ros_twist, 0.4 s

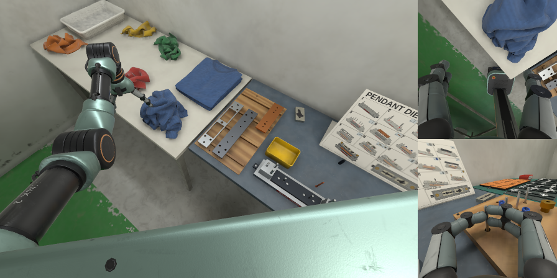R 86 -608 55, 4 -100 -4, -100 -4 0, 0, tips 0 -10 130, 12 7 131, -12 7 131. L 657 237 218, 0 0 -100, 0 -100 0, 126, tips 0 75 145, 12 -74 147, -12 -74 147. Base. Camera 119 -10 807, 50 -7 -87, -14 -99 0

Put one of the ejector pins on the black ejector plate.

right_twist: {linear: {x: 0.007, y: 0.009, z: 0.125}, angular: {x: 0.00, y: 0.00, z: -0.01}}
right_gripper: {position: 0.000}
right_thumb: {thumb_x: 0.000, thumb_y: 0.000, thumb_z: 0.000}
right_index: {index_x: 0.000, index_y: 0.000, index_z: 0.000}
right_middle: {middle_x: 0.000, middle_y: 0.000, middle_z: 0.000}
left_twist: {linear: {x: 0.000, y: 0.000, z: 0.000}, angular: {x: 0.00, y: 0.00, z: 0.00}}
left_gripper: {position: 0.126}
left_thumb: {thumb_x: 0.000, thumb_y: 0.000, thumb_z: 0.000}
left_index: {index_x: 0.000, index_y: 0.000, index_z: 0.000}
left_middle: {middle_x: 0.000, middle_y: 0.000, middle_z: 0.000}
cmd_vel: {linear: {x: 0.000, y: 0.000}, angular: {z: 0.000}}
